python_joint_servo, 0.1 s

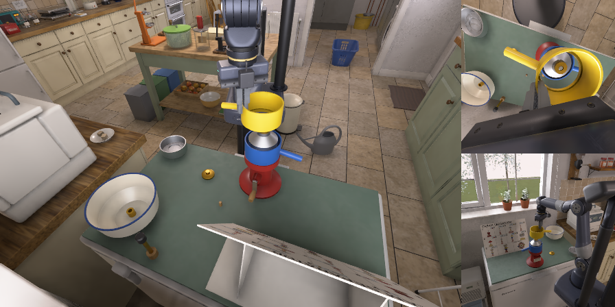R joints -2 23 73 0 84 -17, 505 15 342, -1 0 -100, -33 95 0, 4. Torso joints 580. Base. Camera 991 58 645, -71 -12 -69, -12 99 -5
arm.servo_j([-0.036, 0.401, 1.279, -0.004, 1.466, -0.296])
arm.gripper.move(0.004)
torso.move(0.580)
base.move(0.000, 0.000, 0.000)

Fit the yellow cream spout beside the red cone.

arm.servo_j([-0.057, 0.411, 1.277, 0.004, 1.459, -0.363])
arm.gripper.move(0.000)
